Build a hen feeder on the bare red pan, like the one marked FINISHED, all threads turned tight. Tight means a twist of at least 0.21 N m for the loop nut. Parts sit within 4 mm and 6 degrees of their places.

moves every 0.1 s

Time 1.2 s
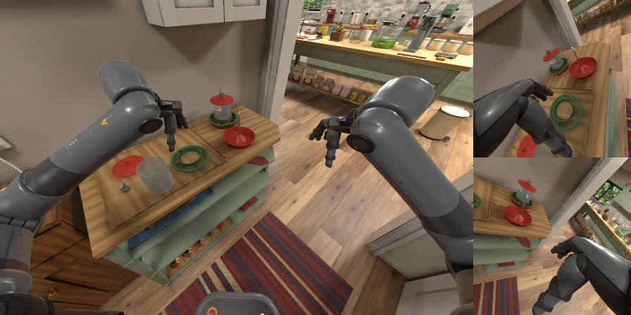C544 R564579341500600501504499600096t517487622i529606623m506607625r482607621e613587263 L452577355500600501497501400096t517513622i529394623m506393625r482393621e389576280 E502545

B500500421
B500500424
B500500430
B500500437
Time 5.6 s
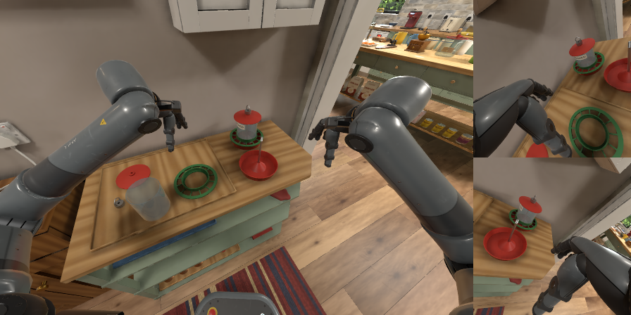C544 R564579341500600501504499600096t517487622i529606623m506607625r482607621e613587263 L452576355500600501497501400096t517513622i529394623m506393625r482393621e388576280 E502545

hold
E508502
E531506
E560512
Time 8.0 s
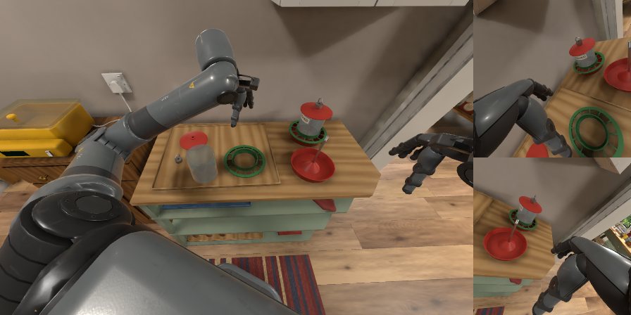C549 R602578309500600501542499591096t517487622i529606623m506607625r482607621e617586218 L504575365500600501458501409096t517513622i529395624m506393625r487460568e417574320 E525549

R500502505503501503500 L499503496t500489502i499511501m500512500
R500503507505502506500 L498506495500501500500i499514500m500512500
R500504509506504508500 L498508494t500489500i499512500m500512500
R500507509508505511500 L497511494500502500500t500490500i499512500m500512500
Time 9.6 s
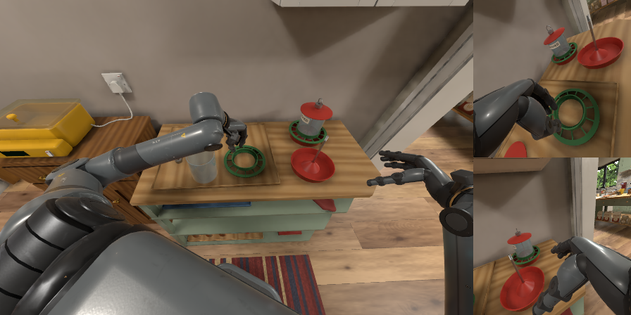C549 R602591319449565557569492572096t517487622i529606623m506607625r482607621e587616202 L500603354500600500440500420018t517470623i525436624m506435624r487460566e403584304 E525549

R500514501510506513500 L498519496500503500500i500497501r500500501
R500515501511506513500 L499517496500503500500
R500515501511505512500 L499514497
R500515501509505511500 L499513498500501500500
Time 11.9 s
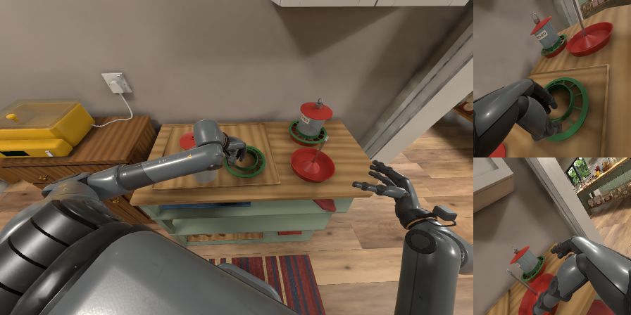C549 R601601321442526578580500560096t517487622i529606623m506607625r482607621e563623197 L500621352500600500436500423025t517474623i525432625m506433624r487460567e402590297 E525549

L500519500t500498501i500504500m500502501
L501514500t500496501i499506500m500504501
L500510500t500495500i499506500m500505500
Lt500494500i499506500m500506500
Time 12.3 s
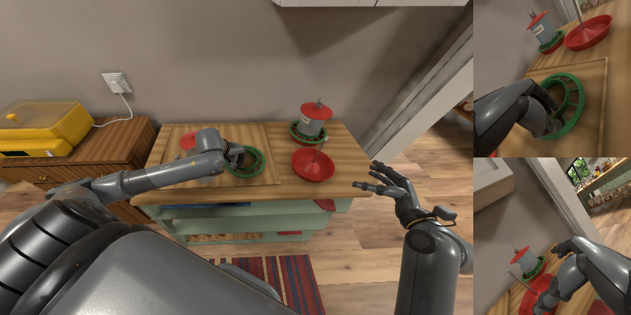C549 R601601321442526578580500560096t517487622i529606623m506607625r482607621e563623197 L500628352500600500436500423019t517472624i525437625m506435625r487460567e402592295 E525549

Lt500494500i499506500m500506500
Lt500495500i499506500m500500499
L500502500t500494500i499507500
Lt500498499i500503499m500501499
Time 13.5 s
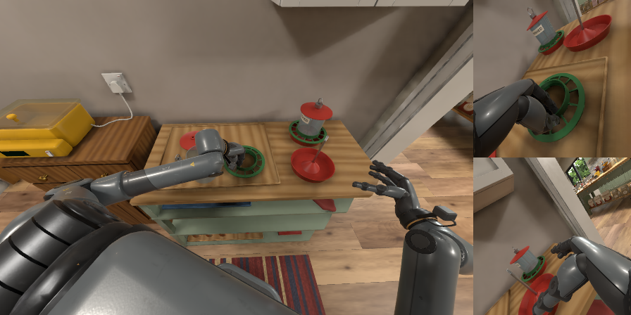C549 R601601321442526578580500560096t517487622i529606623m506607625r482607621e563623197 L500628352500600501436501423002t517463623i524446624m506441625r487460560e402592295 E525549

L500489500t504468484m500518490r500499497
L500484500
L503476500499502500500
L507467500500503499500m500519489r500499499
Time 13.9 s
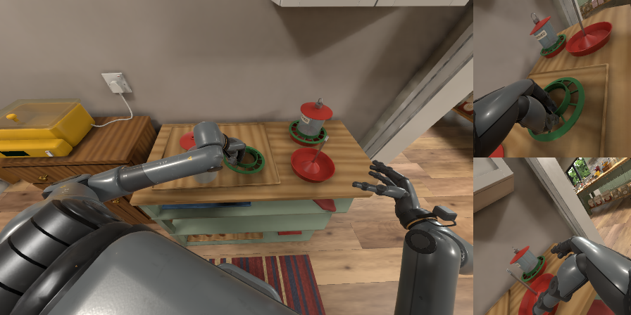C549 R601601321442526578580500560096t517487622i529606623m506607625r482607621e563623197 L500622352500600501436501423001t517461622i524446625m506441625r487459558e402590297 E525549

L513460500501504499500
L520456499501506499500t505473487i498521490m500516491r500499499
L526456499501507499500
L531459499501508498500
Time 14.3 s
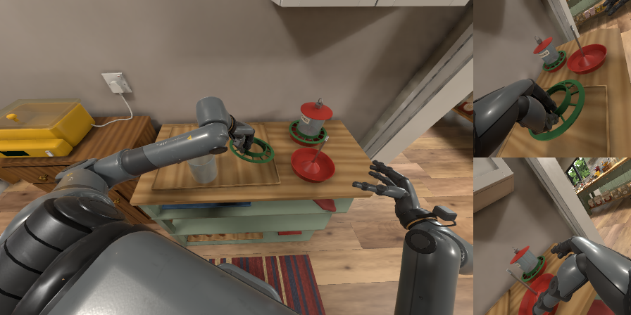C549 R601601321442526578580500560096t517487622i529606623m506607625r482607621e563623197 L508602352502600502429503429000t517459622i524445625m506444624r486458557e408586307 E525549

L535463499501508498500
L539466499501509498500
L542470498502509498500
L545474498502508497500
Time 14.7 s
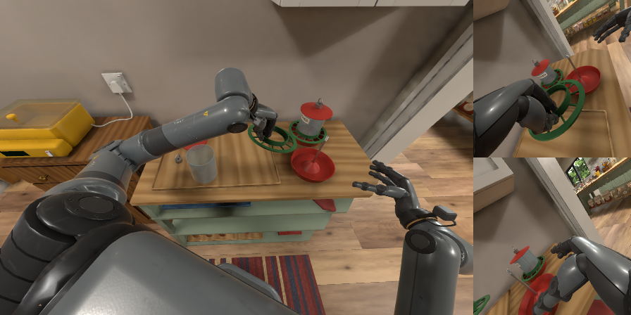C549 R601601321442526578580500560096t517487622i529606623m506607625r482607621e563623197 L525587351505600503421506439000t517460622i524446625m506444624r486457556e422582320 E525549

L547479498502508497500
L548484499501508497500
L549490499501508498500
L548495498501507498500
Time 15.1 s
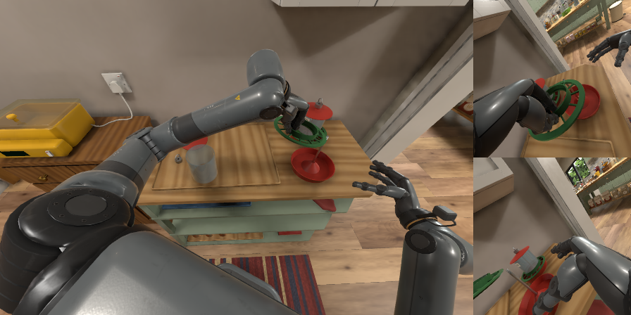C549 R601601321442526578580500560096t517487622i529606623m506607625r482607621e563623197 L546579350508600504414509449000t517460622i524446625m506444624r486457556e441579328 E525549

L544500498502506498500
L538504499501504498500
L530507499501503498500
R500501500 L522508499501502498500
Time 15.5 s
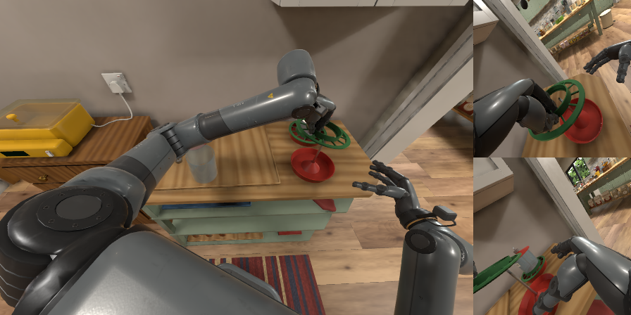C549 R601602321442526578580500560096t517487622i529606623m506607625r482607621e563623197 L562580349510599505411511456000t517460622i524446625m506444624r486457556e454577330 E525549

L515507500
L509505500
L504503500
hold
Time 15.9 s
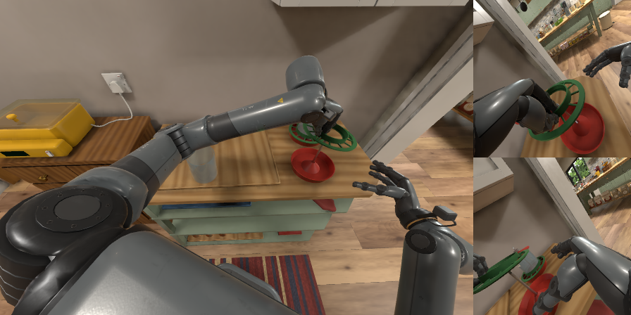C549 R601602321442526578580500560096t517487622i529606623m506607625r482607621e563623197 L567582349511599505411512457000t517460622i524446625m506444624r486457556e458577329 E525549

L500501500
hold
L500502500500501499500
L499504500501501497500
L498507499502500496500t506473487m500516490
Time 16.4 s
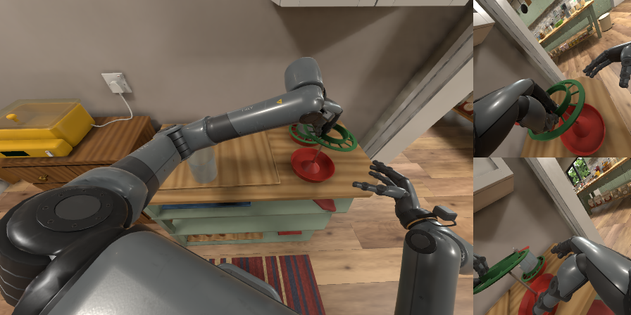C549 R601602321442526578580500560096t517487622i529606623m506607625r482607621e563623197 L567582349513599506411514458000t517460622i524446625m506444624r486457556e457578329 E525549

L497512498503500493500
L497519498504500491500
L497532498504500491500e480522488
L498543498503500492500
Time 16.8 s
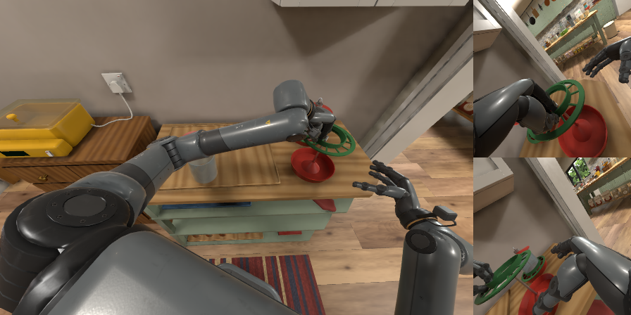C549 R601601321442526578580500560096t517487622i529606623m506607625r482607621e563623197 L567590349524596511413526458000t517460622i524446625m506444623r486457556e450586325 E525549

L499548498
L500547499
L500543500
L500537500
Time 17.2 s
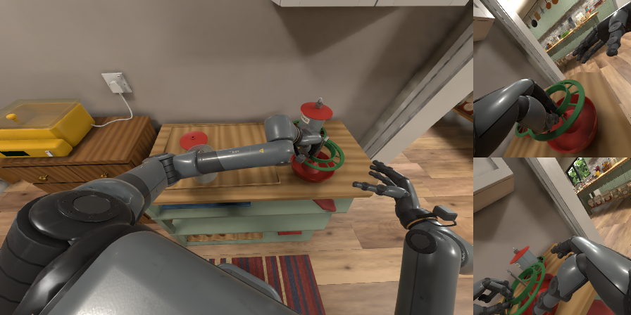C549 R601601321442526578580500560096t517487622i529606623m506607625r482607621e563623197 L567610348527595512414530459000t517460622i524446625m506444623r486457556e445596319 E525549

L500529499
L500523499
L499517500
L499511500
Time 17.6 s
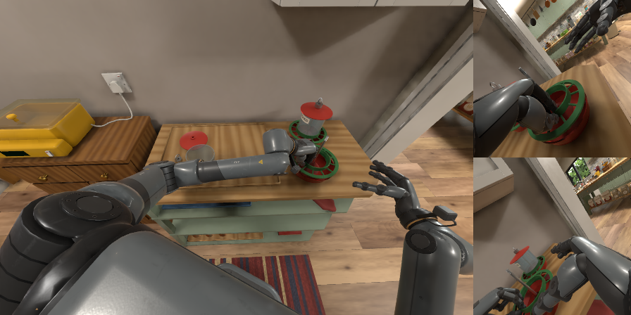C549 R601601321442526578580500560096t517487622i529606623m506607625r482607621e563623197 L567620348527595512414530459000t517460622i524446625m506444623r486457556e445599315 E525549

hold
L500502500
hold
hold
L501504500
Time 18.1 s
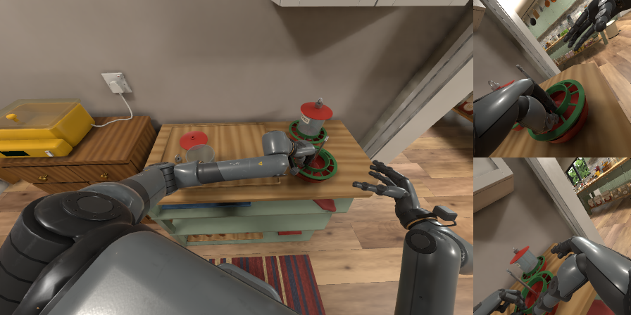C549 R601601321442526578580500560096t517487622i529606623m506607625r482607621e563623197 L567621348528595512414530459000t517460622i524446625m506444623r486457556e445600315 E525549

L502507501499500500500t505474487i498521489
L501508501
L501507500t504480492i499516493m500512493
L500505499t501493498i500505498m500504498
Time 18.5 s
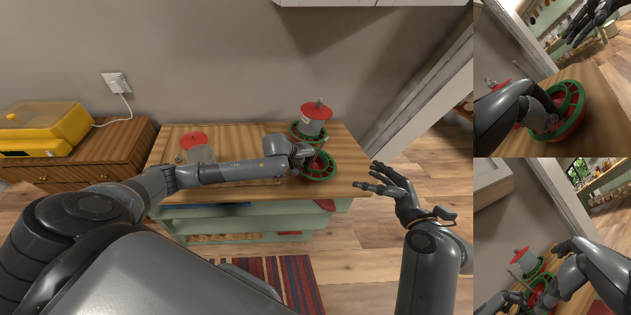C549 R601601321442526578580500560096t517487622i529606623m506607625r482607621e563623197 L567624348527596511414529459000t517460622i524446625m506445623r486457556e445601314 E525549

Lt500501500i500499500m500499500
Li500498500m500499500
Lt500501500i500499500m500498500
Lt500502500i500498500m500498500
Lt500506500i501494500m500495500r500501502
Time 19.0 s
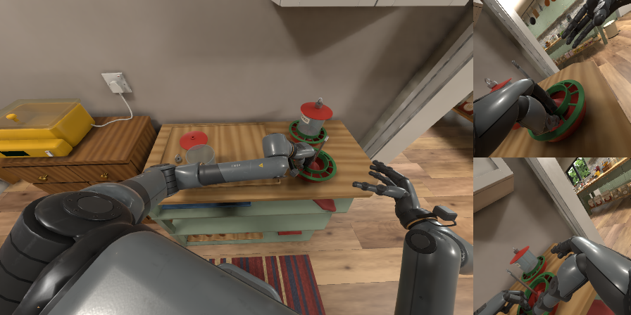C549 R601601321442526578580500560096t517487622i529606623m506607625r482607621e563623197 L567624348527596511414530459004t517463623i524443625m506441624r486457556e445601314 E525549

Lt500507500i501493499m500495500r500501505
Lt500505501i500496500m500497501r500501505
Lr500501506
Lr500501505
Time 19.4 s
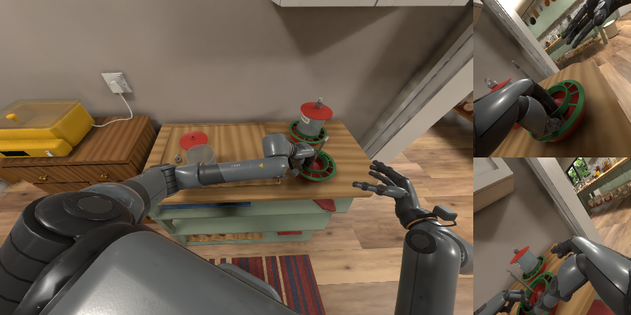C549 R601601321442526578580500560096t517487622i529606623m506607625r482607621e563623197 L567624348527596511414530459015t517469623i525437625m506437625r487459562e445601314 E525549

Lr500501504
hold
Lt500501501r500500501
hold
L500500500t500501500
L500495500
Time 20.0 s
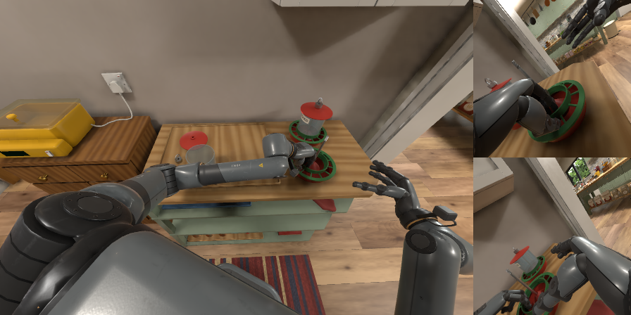C549 R601601321442526578580500560096t517487622i529606623m506607625r482607621e563623197 L567624348527596511414530459016t517469624i525437625m506437625r487460566e445601314 E525549

L499487500
L496481500
L490477500500500501500
L477477500499500502500e481484510
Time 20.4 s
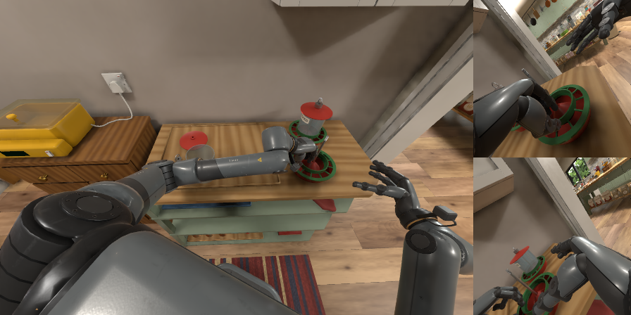C549 R601601321442526578580500560096t517487622i529606623m506607625r482607621e563623197 L565616348527596511414529459016t517470624i525437625m506437625r487460566e444598316 E525549

L466479499499501503500
L458481499499502503500
L453483499498502504500
L451485499498502504500
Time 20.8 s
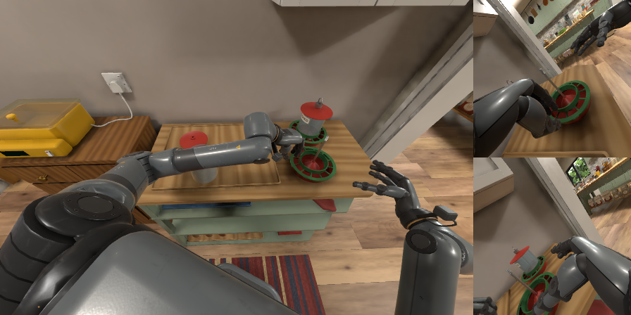C549 R601601321442526578580500560096t517487622i529606623m506607625r482607621e564623197 L548607348523597509412525460016t517470624i525437625m506437625r487460566e429591318 E525549

L450487498498502505500
L450488498498502505500
L450488499498502505500
L450489499498502506500
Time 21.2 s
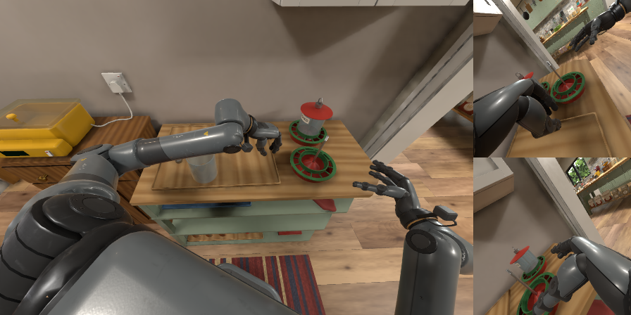C549 R601601321442526577580500560096t517487622i529606623m506607625r482607621e564623197 L526602348517598507410518462016t517470624i525437625m506437625r487460566e410580313 E525549

L449490499498502506500
L449491499498503506500
L449492499498503505500
L450493499498502505500
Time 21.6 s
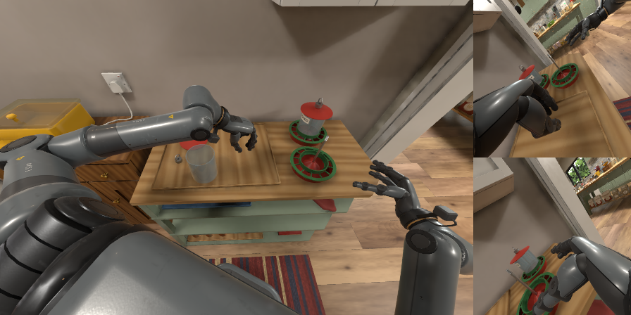C549 R601601321442526577580500560096t517487622i529606623m506607625r482607621e564623197 L504597347509599504407510465016t517470624i525437625m506437625r487460566e394563303 E525549

L451493498498502505500e475472467
L452494498498502505500e482495468
L452495499498502504500
L456497500498501503500
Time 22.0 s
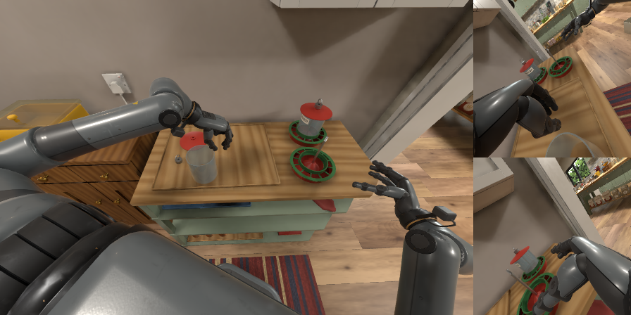C549 R601602321442526577580500560096t517487622i529606623m506607625r482607621e563623197 L483595346504600502406504467016t517470624i525437625m506437625r487460566e385561288 E525549

L462500500498501503500
L470502501
L477505501500500502500
L487507500
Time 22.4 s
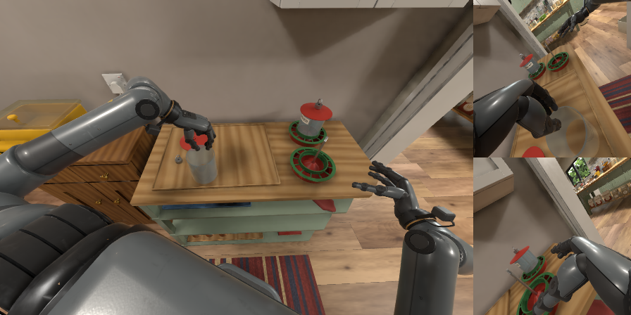C549 R601602321442526577580500560096t517487622i529606623m506607625r482607621e563623197 L470595346501600500405501468016t517470624i525437625m506437625r487460566e383567280 E525549

L495508500
hold
hold
hold
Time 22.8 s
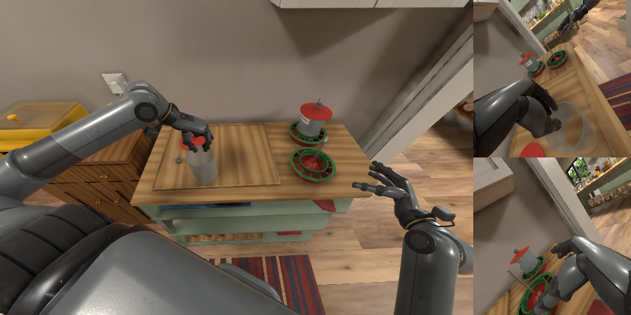C549 R601602321442526578580500560096t517487622i529606623m506607625r482607621e563623197 L468597346500600500405500468016t517470624i525437625m506437625r487460566e383568279 E525549

Li500499500
Lt500507502i501489501m500495501r500500501
Lt499529502i503466499m500477501r500499513
Lt499551493i505447489m500453495r499474542
Lt501551485i505453484m500444484r495438545
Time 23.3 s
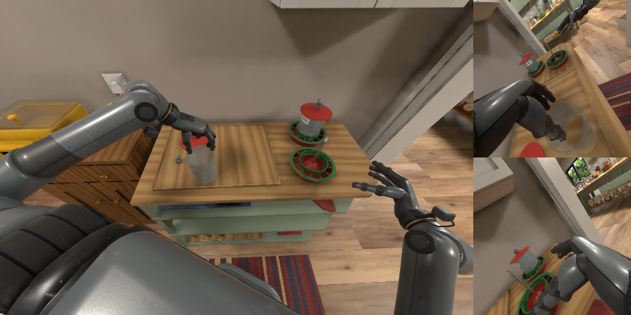C549 R601602321442526578580500560096t517487622i529606623m506607625r482607621e563623197 L468597346500600500405500468055t516489627i527413626m506422626r487460576e383568279 E525549

Lt501538481i504467483m500461485r493413519
hold
Lm500491493
Lt500503497r499491494
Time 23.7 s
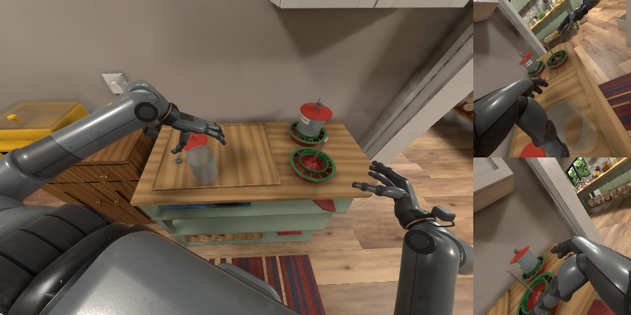C549 R601602321442526578580500560096t517487622i529606623m506607625r482607621e563623197 L468597346500600500405500468096t517536607i532371607m506373610r480372606e383568279 E525549

L499502500t500498502i499505504m500503503r500504503
L499505500t500494506i499510508m500511509r501511508
L498509501t500488509i499512509m500511509r501511509
L498513501t500492507i499506505m500505504r500505504
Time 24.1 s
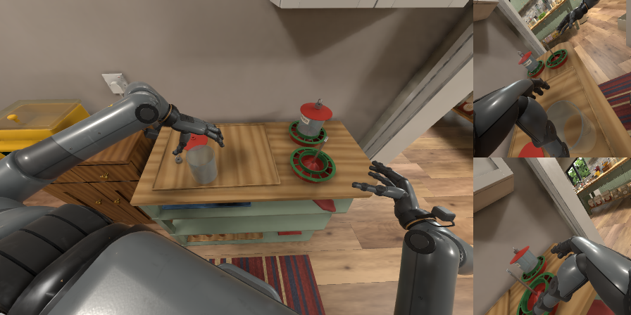C549 R601602321442526578580500560096t517487622i529606623m506607625r482607621e563623197 L468599346500600500405500467096t517530612i531379614m506379616r481380612e383568278 E525549

L499515501t500496503i500504503m500502502r500503502
L500515500t500499501m500501501
L500515500t500499500m500501500r500501501
L500514499i500503501m500502500
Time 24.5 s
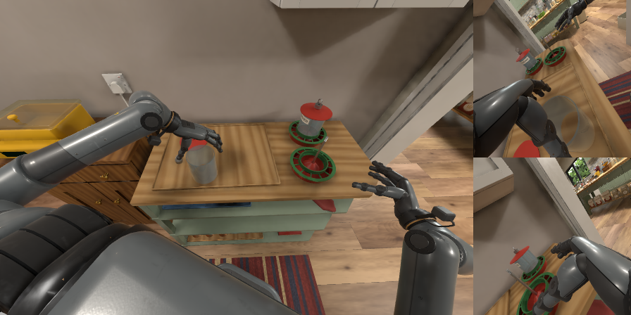C549 R601602321442526578580500560096t517487622i529606623m506607625r482607621e563623197 L468605347500600500405500468096t517525616i530383617m506382618r481382614e383570277 E525549

L500511500t500501499i500503502m500502502r500502501
L500508500t500496501i499505503m500504503r501505503
L500506500t500495502m500504503
Lt500495502i499505503m500505503r500504503
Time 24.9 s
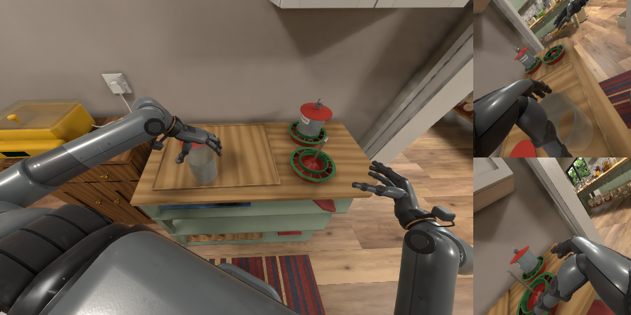C549 R601602321442526578580500560096t517487622i529606623m506607625r482607621e563623197 L468608347500600500405500468096t517523617i530387620m506385620r481385616e383570276 E525549

Lt500496502i499504503m500505503r500504503
Li499505503m500505503r500505503
Li499506503m500505502r501506502
Lt500496502i499506502m500505501r501506501
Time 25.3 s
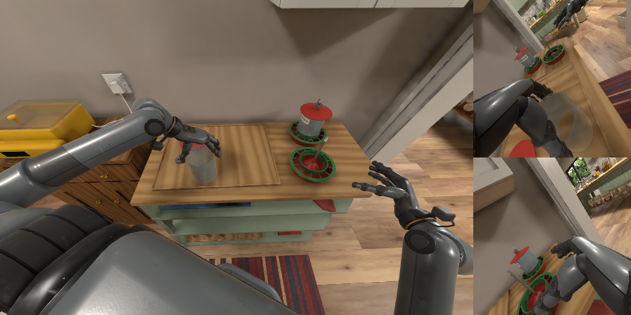C549 R601602321442526578580500560096t517487622i529606623m506607625r482607621e563623197 L467608347500600500405500468096t517518619i529393623m506392624r482392620e383570276 E525549

Lt500496502i500501500m500505500r500505501
Lt500499501i500498499m500505500r501506500
Lt500501499i500497499m500506500r501506500
Lm500506500r500505500
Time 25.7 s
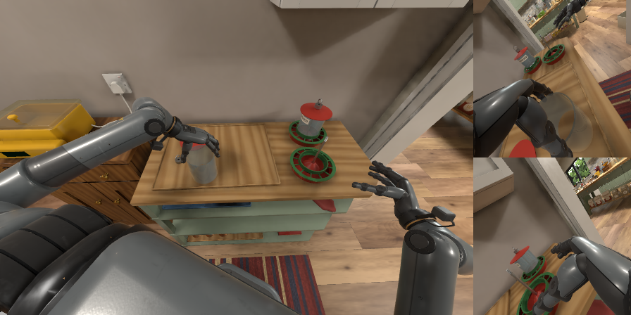C549 R601602321442526578580500560096t517487622i529606623m506607625r482607621e563623197 L467608347500600500405500468096t517517620i529393623m506398624r483400621e383570276 E525549

Lt500494502i500501500m500502501r500501500
Lt500484505i500506502m500502501
L500497500t500476506i499510503m500504501
L501493500t500478505i500509503m500508501
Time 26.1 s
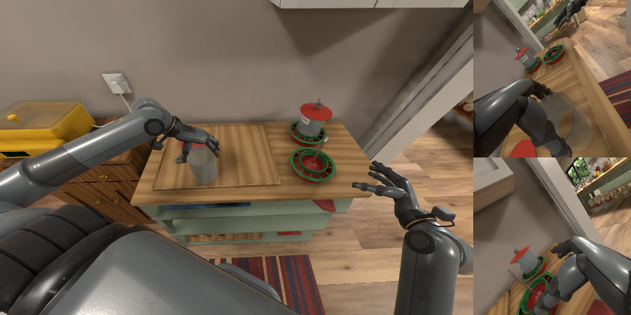C549 R601602321442526578580500560096t517487622i529606623m506607625r482607621e563623197 L467608347500600500405500468096t517512622i529395624m506396625r483401621e383570277 E525549

L502488500t500481504i500510503m500511501
L505484500
L515480501t501482503e502487517
L526477502500501499500e504478526
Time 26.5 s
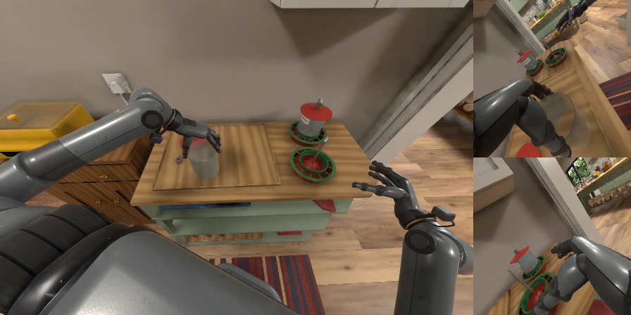C549 R601602321442526578580500560096t517487622i529606623m506607625r482607621e564623197 L471601347500600500405500468096t516512622i529395624m506396625r483401621e383567280 E525549

L537475503e508474533
L544475503500501498500e513468537
L545477503e515464536
L542480503501500498500e518477534
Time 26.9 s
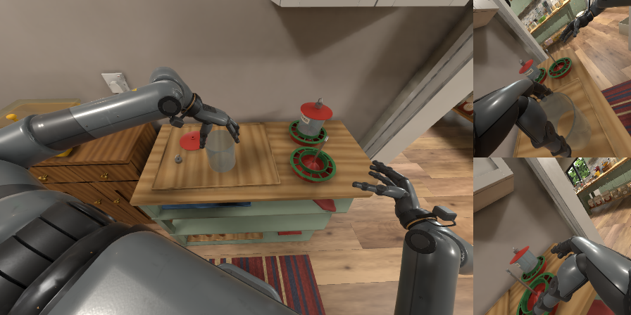C549 R601602321442526578580500560096t517487622i529606623m506607625r482607621e563623197 L488590348502600500405502469096t517511622i529395624m506396625r483401621e388553295 E525549

L543480504501501497500e523503536
L546480504501501497500e529518540
L550481504501501497500
L551481503501502497500
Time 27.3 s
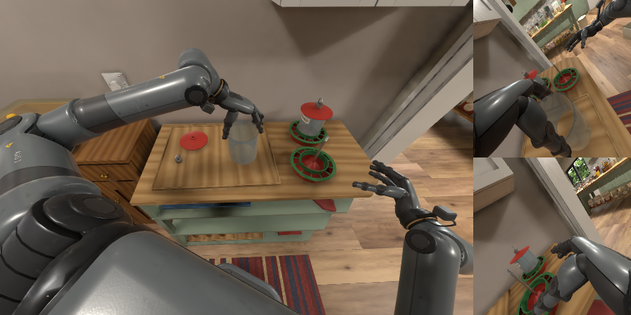C549 R601602321442526578580500560096t517487622i529606623m506607625r482607621e564623197 L508581349505600501405505470096t517511622i529395624m506396625r483401621e401558311 E525549

L551480503501502497500
L550481503501501497500
L550482503501501496500
L550482504501501496500
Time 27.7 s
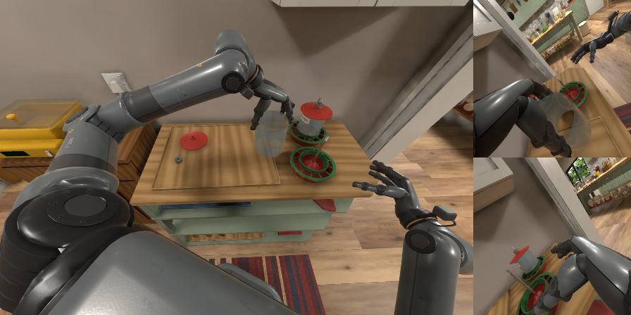C549 R601602321442526578580500560096t517487622i529606623m506607625r482607621e563623197 L527573350507600502404508473096t517511622i529395624m506396625r483401621e420562326 E525549

L550483504501501497500t502483503
L551483504501501497500
L551484503501501497500
L550485504501501497500
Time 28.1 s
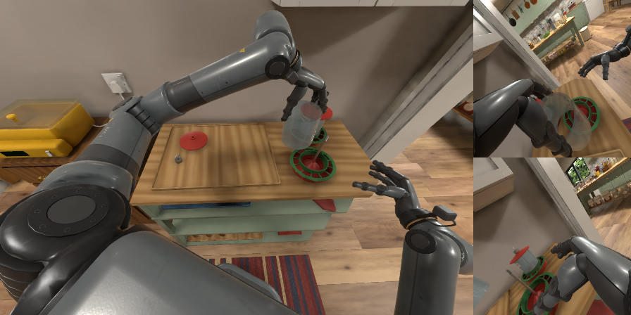C549 R601602321442526578580500560096t517487622i529606623m506607625r482607621e563623197 L552565352511599502404512475096t518511622i529395624m506396625r483401621e441560333 E525549

L545488504501501497500
L540490503
L533493503501500498500
L527495503t499483503i499512502
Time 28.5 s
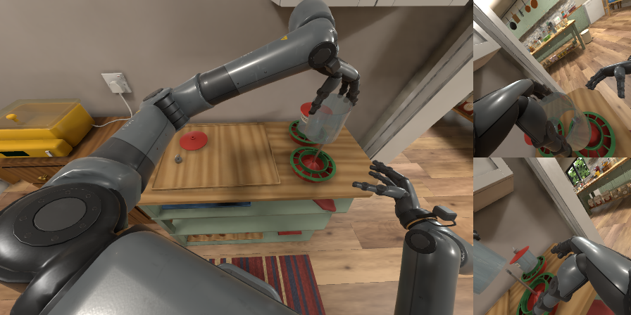C549 R601602321442526578580500560096t517487622i529606623m506607625r482607621e563623197 L570560353513599503404513476096t518511622i529394624m506396625r483401621e458556335 E525549

L518499503
L511502502
L505503501i500509502
L501501500500501499500
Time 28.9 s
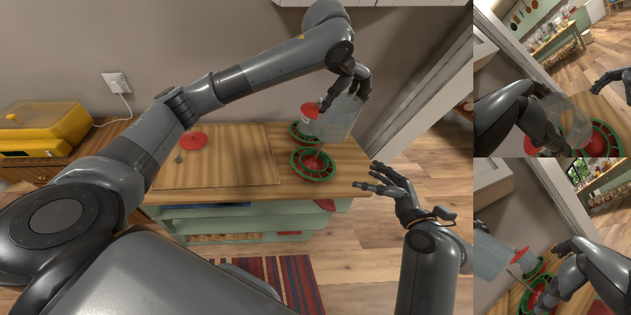C549 R601602321442526578580500560096t517487622i529606623m506607625r482607621e563623197 L576560353514599504404514476096t517511622i529397623m506396625r483401621e464555334 E525549

hold
hold
L500507499501500500500
L501515499
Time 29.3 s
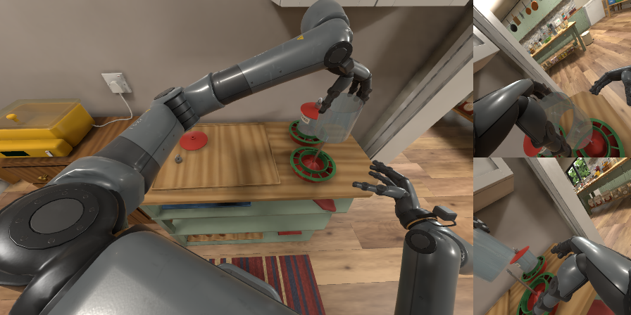C549 R601602321442526578580500560096t517487622i529606623m506607625r482607621e563623197 L576561353514599504404515477096t517511622i529396623m506396625r483401621e463556334 E525549

L501524499501500501500
L501531499501500501500e495510499
L501539499501500501500e495512499
L501543500
